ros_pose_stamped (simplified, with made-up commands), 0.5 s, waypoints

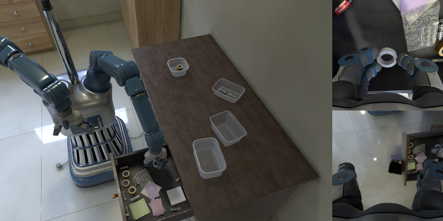R 479 -3 972, 0 0 -100, 17 99 0, 115, tips 0 -72 116, 15 70 117, -15 70 117. L 562 317 667, 0 0 -100, 0 -100 0, 28, tips 0 27 115, 16 -23 117, -16 -23 118. Camera 1189 175 1825, -62 19 -76, 31 95 -1
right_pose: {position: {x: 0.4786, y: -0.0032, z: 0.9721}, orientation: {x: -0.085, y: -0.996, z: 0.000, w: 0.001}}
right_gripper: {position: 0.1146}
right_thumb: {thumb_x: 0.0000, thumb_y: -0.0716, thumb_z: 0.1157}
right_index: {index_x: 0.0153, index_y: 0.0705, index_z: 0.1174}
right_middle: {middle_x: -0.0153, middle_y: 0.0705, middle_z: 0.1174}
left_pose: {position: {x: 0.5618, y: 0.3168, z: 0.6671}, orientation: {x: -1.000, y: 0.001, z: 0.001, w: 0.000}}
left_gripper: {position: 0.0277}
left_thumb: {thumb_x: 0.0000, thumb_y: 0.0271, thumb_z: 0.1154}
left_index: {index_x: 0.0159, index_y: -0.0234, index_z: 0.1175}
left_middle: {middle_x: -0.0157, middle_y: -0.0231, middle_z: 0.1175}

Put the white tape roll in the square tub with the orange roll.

right_pose: {position: {x: 0.4782, y: -0.0033, z: 0.9722}, orientation: {x: -0.085, y: -0.996, z: 0.000, w: 0.001}}
left_pose: {position: {x: 0.5057, y: 0.3239, z: 0.7471}, orientation: {x: -0.997, y: 0.074, z: -0.029, w: -0.014}}
left_gripper: {position: 0.0125}
left_thumb: {thumb_x: 0.0000, thumb_y: 0.0197, thumb_z: 0.1125}
left_index: {index_x: 0.0139, index_y: -0.0174, index_z: 0.1145}
left_middle: {middle_x: -0.0141, middle_y: -0.0170, middle_z: 0.1152}
